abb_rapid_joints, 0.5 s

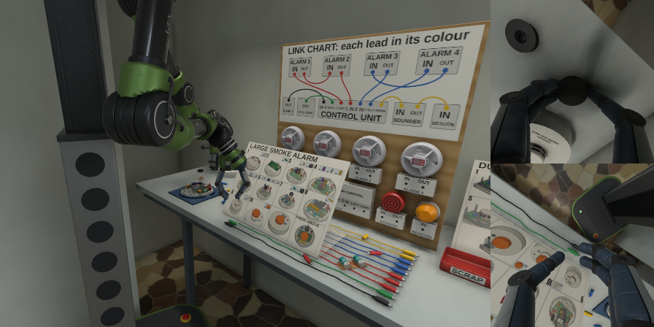R joints -48 -28 115 -39 -82 -99, 268 -114 136, -4 -3 -100, -87 50 2, 21, tips 0 -20 145, 12 18 147, -12 18 146. L joints 42 26 34 -14 -22 -161, 480 591 17, -1 -1 -100, 64 77 -1, 44, tips 0 32 146, 12 -29 147, -12 -29 147. Torso joints 823. Base. Camera -73 -860 474, 44 85 -27, 89 -46 1
T_ROB_R: MoveAbsJ [-48.0,-27.6,114.8,-38.9,-82.2,-99.3], vmax, fine, tool0;
T_ROB_R: g_MoveTo 20.6;
T_ROB_R: Set_thumb [0.0,-19.8,145.3];
T_ROB_R: Set_index [11.5,18.1,146.7];
T_ROB_R: Set_middle [-11.5,17.9,146.5];
T_ROB_L: MoveAbsJ [41.9,25.9,34.4,-13.7,-21.7,-161.0], vmax, fine, tool0;
T_ROB_L: g_MoveTo 44.2;
T_ROB_L: Set_thumb [0.0,32.3,145.8];
T_ROB_L: Set_index [11.5,-29.0,146.6];
T_ROB_L: Set_middle [-11.5,-29.1,146.7];
Set_torso [823.1];
Set_base [0.0,0.0,0.0];

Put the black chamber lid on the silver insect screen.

T_ROB_R: g_MoveTo 20.7;
T_ROB_R: Set_thumb [0.0,-19.6,145.9];
T_ROB_R: Set_index [11.5,18.2,146.7];
T_ROB_R: Set_middle [-11.5,18.2,146.6];
T_ROB_L: MoveAbsJ [41.9,22.9,42.6,-11.0,-27.1,-163.9], vmax, fine, tool0;
T_ROB_L: g_MoveTo 28.6;
T_ROB_L: Set_thumb [0.0,27.3,144.7];
T_ROB_L: Set_index [11.5,-24.9,145.7];
T_ROB_L: Set_middle [-11.5,-25.2,145.8];
Set_base [-0.1,0.0,0.0];
